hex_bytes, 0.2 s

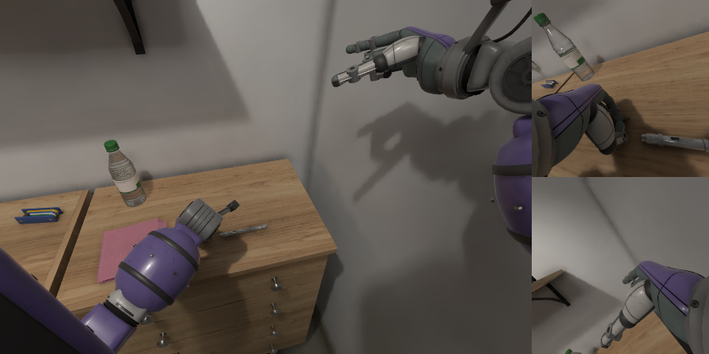R 123 119 411, -86 34 38, 37 -11 92, 72, tips 15 -12 123, 16 105 124, 6 44 75, -10 40 66. L -175 590 448, 11 99 11, 71 0 -70, 0, tips 18 -39 106, 20 -51 108, 6 -43 68, -10 -41 60. Camera 586, 0 64 77, 100 0 0

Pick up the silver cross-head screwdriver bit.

7AB80193B82C7947AF58380286980C7FE7988088008008008008008008057FF7CE800800800FFF800800800800800800800800800800800800
